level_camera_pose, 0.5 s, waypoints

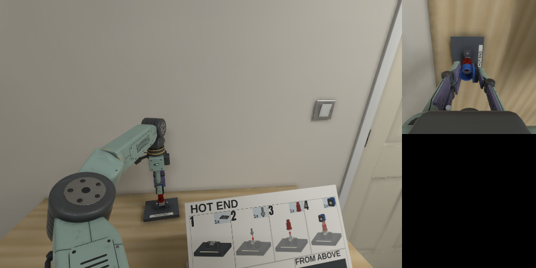R -165 446 613, 0 100 0, 19 0 -98, 35. Base. Camera 1373, 0 34 94, 100 0 0
R459611403500600500519500402035 B500500500

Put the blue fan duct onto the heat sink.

R459620403501600500518500402001
